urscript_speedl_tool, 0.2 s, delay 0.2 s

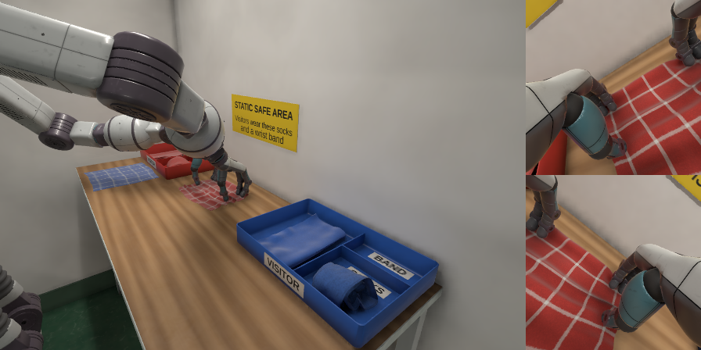R -109 456 981, 0 100 0, 71 0 70, 44, tips 21 26 153, 30 90 154, 6 91 154. L -237 455 1128, 0 100 0, -78 0 -63, 58, tips 21 -19 153, 30 -97 155, 6 -97 154. Base. Camera 477, 0 36 93, 100 -1 0

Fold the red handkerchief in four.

speedl(in_tool([0.002, 0.000, 0.007, 0.00, 0.00, 0.00]), a=5) # right
rq_move(160) # right
set_thumb([0.000, 0.000, 0.000]) # right
set_index([0.000, 0.005, 0.000]) # right
set_middle([0.000, 0.000, 0.000]) # right
speedl(in_tool([0.002, 0.001, 0.007, 0.00, 0.00, 0.00]), a=5) # left
rq_move(131) # left
set_thumb([0.000, 0.000, 0.000]) # left
set_index([0.000, 0.000, 0.000]) # left
set_middle([0.000, 0.000, 0.000]) # left
set_base([0.000, 0.000, 0.00])
